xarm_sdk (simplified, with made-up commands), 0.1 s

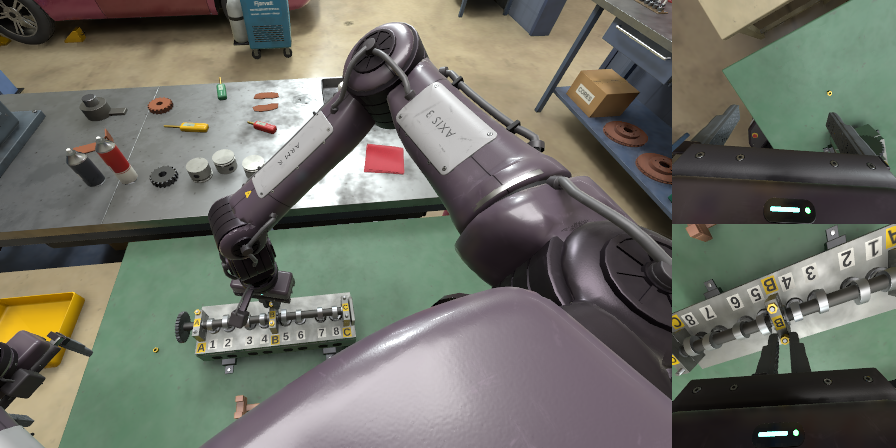R 404 -81 141, 0 -1 -100, 70 71 0, 13. L 479 306 182, 0 0 -100, 50 -87 0, 110. Base. Head -36 54. Camera 115 -43 790, 47 -35 -81, -59 -81 0
right.set_servo_cartesian([404.1, -80.6, 140.5, -179.8, 0.3, 135.2])
right.set_gripper_position(98)
left.set_servo_cartesian([479.4, 305.7, 181.9, 179.9, 0.2, 29.8])
left.set_gripper_position(850)
base.move(0.0, 0.0, 0.0)
head.move(-36.0, 54.0)

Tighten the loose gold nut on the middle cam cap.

right.set_servo_cartesian([404.0, -79.9, 139.9, -179.7, 0.3, 135.1])
right.set_gripper_position(4)
left.set_servo_cartesian([479.4, 305.8, 181.9, 179.8, 0.2, 29.8])
base.move(-0.1, -0.1, 0.0)
